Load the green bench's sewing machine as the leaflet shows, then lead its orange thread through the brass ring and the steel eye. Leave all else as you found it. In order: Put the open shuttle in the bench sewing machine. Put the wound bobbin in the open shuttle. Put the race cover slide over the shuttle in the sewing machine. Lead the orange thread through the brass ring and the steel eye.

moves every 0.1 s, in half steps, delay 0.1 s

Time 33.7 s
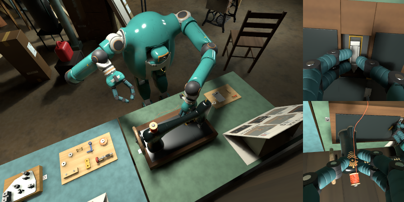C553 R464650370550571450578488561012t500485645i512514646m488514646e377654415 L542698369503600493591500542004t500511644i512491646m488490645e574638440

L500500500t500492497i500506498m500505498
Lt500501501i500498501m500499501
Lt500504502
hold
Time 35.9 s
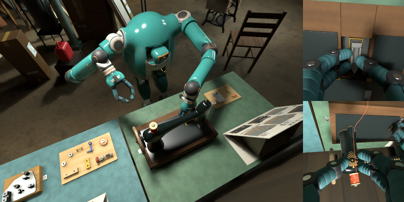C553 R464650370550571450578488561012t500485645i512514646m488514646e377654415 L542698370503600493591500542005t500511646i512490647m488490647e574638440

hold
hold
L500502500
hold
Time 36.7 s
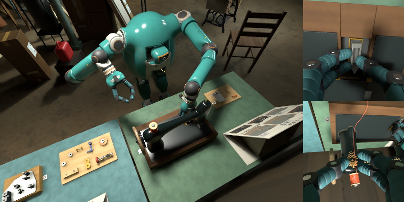C553 R464650370550571450578488561012t500485645i512514646m488514646e377654415 L542699370503600493591500542005t500512645i512490647m488490647e574638440

hold
L499502502t500499500
L499502502
hold
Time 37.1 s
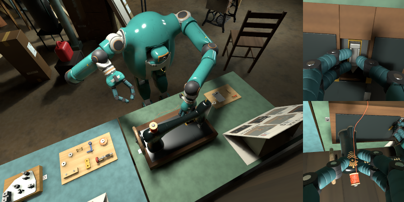C553 R464650370550571450578488561012t500485645i512514646m488514646e377654415 L542699370503600493591500542005t500512646i512490647m488490647e575639440

hold
L500504500
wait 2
L500492500t500504500i500496500m500496500
L502482504
L512466515501498503500
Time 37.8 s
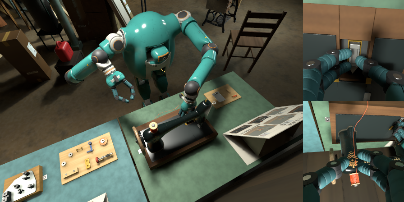C553 R464650370550571450578488561012t500485645i512514646m488514646e377654415 L542699371503600493591500542006t500512646i512489647m488489647e575639440

L525456531503494507500
L548462555507484514500
L567474577513474525500
L584482585514466530500e608512576
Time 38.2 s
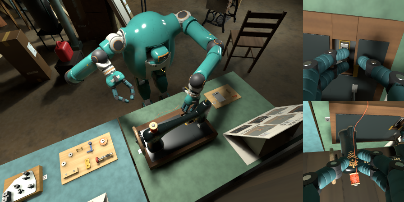C553 R464650370550571450578488561012t500485645i512514646m488514646e377654415 L547691378498600496588504548013t500515646i512486647m488486647e585636445

L592486578516462534500e600514588
L602494568517458537500e586520591
L609502556514456537500e574524593
L614508545511454538500e561524589
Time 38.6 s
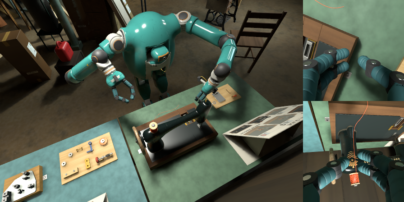C553 R464650370550571450578488561012t500485645i512514646m488514646e377654415 L566688395473596502568517572013t500515646i512486647m488486647e607640464

L615512539508454536500e547520582
L618514538506454532500
L618512538503456528500
L615516539501460524500
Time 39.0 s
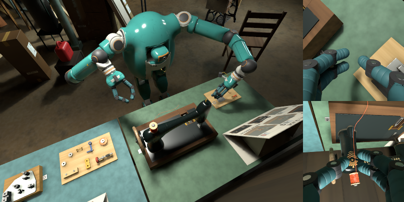C553 R464650370550571450578488561012t500485645i512514646m488514646e377653415 L591689404449586493532527591013t500516646i512486647m488486647e619644483

L612514536499464521500
L606518535497470515500
L597526531498476511500e506506523
L578538524498484506500
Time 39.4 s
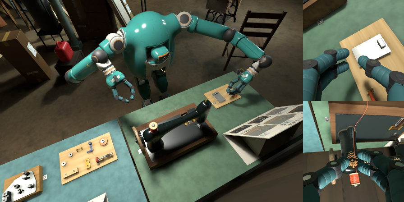C553 R464650370550571450578488561012t500485645i512514646m488514646e377654415 L615693412440576477502530595013t500516646i512486647m488486647e623647495

L559546516499492502500
L540542509
L526530505
L511516502
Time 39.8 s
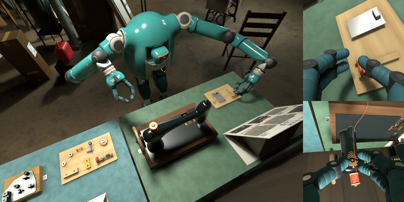C553 R464650370550571450578488561012t500485645i512514646m488514646e377654415 L629701416439574471493531595013t500516646i512486647m488486647e622650493

hold
L500502500
hold
hold
L496506500502500501500
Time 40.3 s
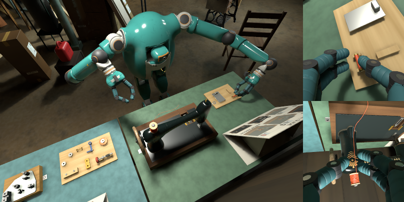C553 R464650370550571450578488561012t500485645i512514646m488514646e377653415 L630703416439574472494531595013t500516646i512486647m488486647e621651492

L492514502
L492522502
L493524500
L496520500
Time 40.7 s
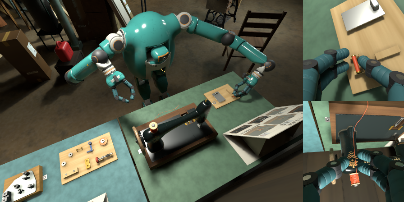C553 R464650370550571450578488561012t500485645i512514646m488514646e377654415 L629707416439574472493530595013t500516646i512486647m488486647e621653492

L497514501
L500508500
hold
hold
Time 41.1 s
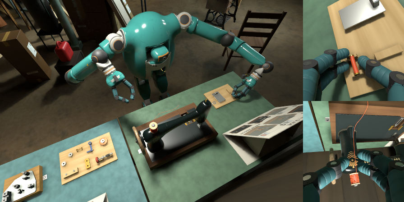C553 R464650370550571450578488561012t500485645i512514646m488514646e377654415 L628709416439574472493530595012t500515645i512486647m488486647e620654492

hold
Lt500496500i500505500m500505500
hold
Lt500496500i500505500m500505500
Lt500496500i500506500m500505500
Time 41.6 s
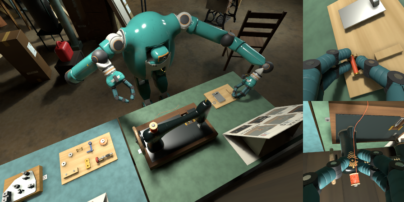C553 R464650370550571450578488561012t500485645i512514646m488514646e377654415 L629709416439574472493530595005t500512645i512489647m488490647e620654492

Lt500496500i500505500m500505500
Lt500499499i500501499m500501499
Lt500497498i500502498m500503498
L500502500t500496498m500504498
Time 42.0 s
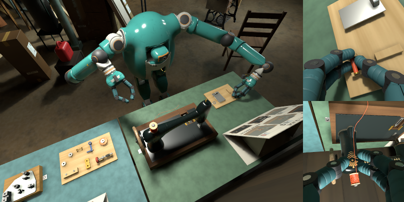C553 R464650370550571450578488561012t500485645i512514646m488514646e377654415 L628709416439574472493530595001t500510645i512494646m488491647e620654492

L500502500t500498499i500501500m500503499
hold
hold
Lt500497499m500504499
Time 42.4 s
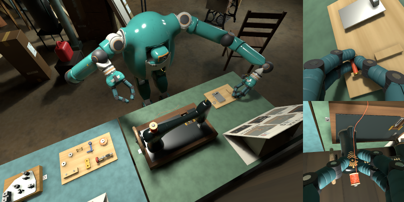C553 R464650370550571450578488561012t500485645i512514646m488514646e377654415 L628709416439574472493530595000t500510645i512494646m488491647e620654492

Lt500496499
Li500501499m500505498
Lt500495498i500502499
Lm500506498
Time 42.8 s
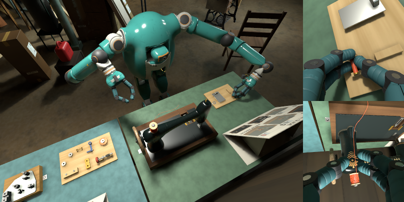C553 R464650370550571450578488561012t500485645i512514646m488514646e377654415 L628709416439574472493530595000t500509645i512495645m488491647e620654492

Li500502499
L502502501
L503502502
hold
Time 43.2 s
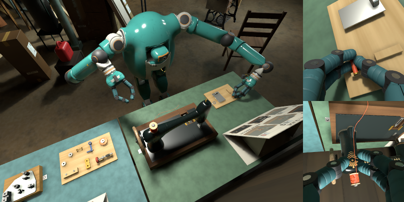C553 R464650370550571450578488561012t500485645i512514646m488514646e377654415 L629709417439574472494530595000t500509645i512496645m488491647e620654492

hold
hold
hold
L502490501
L498476499503500499500
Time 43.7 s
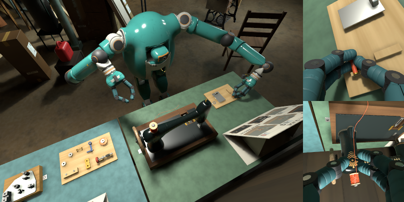C553 R464650370550571450578488561012t500485645i512514646m488514646e377654415 L629709417439574472494530595000t500508645i512496645m488491647e620654492

L481456493511500498500t500497499
L460446484524500496500t500499500i500498501m500504498
L435454475537498491500e497460467
L415472469546496484500e490462453
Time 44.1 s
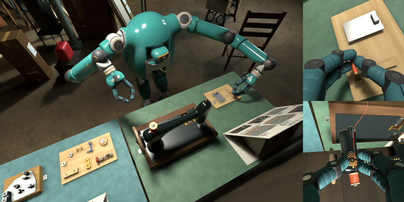C553 R464650370550571450578488561012t500485645i512514646m488514646e377653415 L623700415441579482494518598000t500509645i512496645m488492647e621650492

L411480469546492477500t500497499i500500501
L412482470543486470500i500501500
L416480472534480462500t500496498m500505498
L415482474524476459500t500495498i500502499
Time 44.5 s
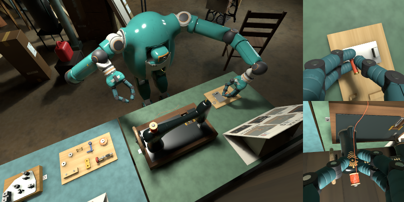C553 R464650370550571450579488561012t500485645i512514646m488514646e377653415 L604696409459591506485487598000t500509645i512495646m488492647e618642481

L420484477513472458500t500496498i500501499
L424486477503468459500t500498499
L428486480490464463500t500499500i500498501m500503499
L430488479481462466500i500498501e487476480
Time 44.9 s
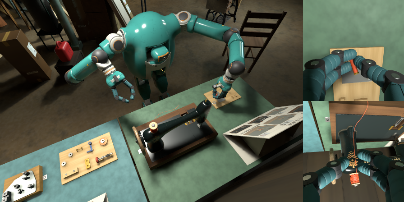C553 R464650370550571450578488561012t500485645i512514646m488514646e377653415 L588692403489599506460490591000t500509645i512496645m488492647e614636473

L436492478475460472500
L439494477471458479500
L443496478468458487500
L447496475466460490500
